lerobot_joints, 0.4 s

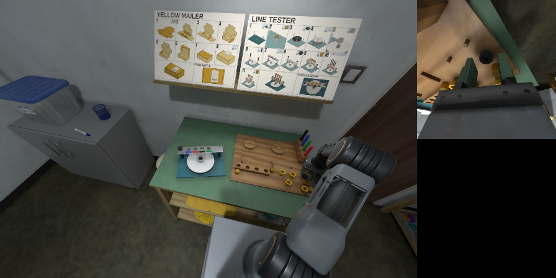R joints 29 55 83 0 42 0, 520 -259 48, 0 1 -100, -50 -87 0, 42. Torso joints 548. Base. Camera 17 184 774, 65 15 -74, 22 -98 0
{"j1.pos": 29.5, "j2.pos": 55.1, "j3.pos": 82.8, "j4.pos": 0.4, "j5.pos": 42.5, "j6.pos": 0.0, "grip.pos": 44, "t1.pos": 547.6, "forward.pos": 0.0, "left.pos": 0.0, "turn_left.pos": 0.0}

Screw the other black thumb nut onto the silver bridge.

{"j1.pos": 29.5, "j2.pos": 58.2, "j3.pos": 81.6, "j4.pos": 0.4, "j5.pos": 40.6, "j6.pos": 0.0, "grip.pos": 44, "t1.pos": 547.6, "forward.pos": 0.0, "left.pos": 0.0, "turn_left.pos": 0.0}
